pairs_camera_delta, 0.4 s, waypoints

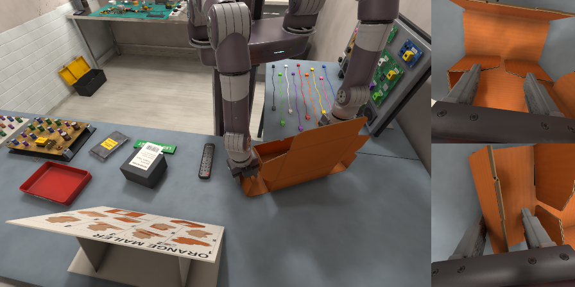R 111 122 731, 23 59 77, 92 -40 3, 56. L 401 8 750, 2 66 75, 22 73 -65, 69. Base. Camera 659, -2 -66 -75

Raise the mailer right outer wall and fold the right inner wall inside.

R: position x=+9 y=-16 z=-16 rotation rx=+0.2 ry=+0.4 rz=-0.7 grip=-1 | L: position x=+0 y=+7 z=+8 rotation rx=+0.7 ry=-0.3 rz=+0.5 grip=+1 | base forward=+0 left=+0 turn_left=+0.0
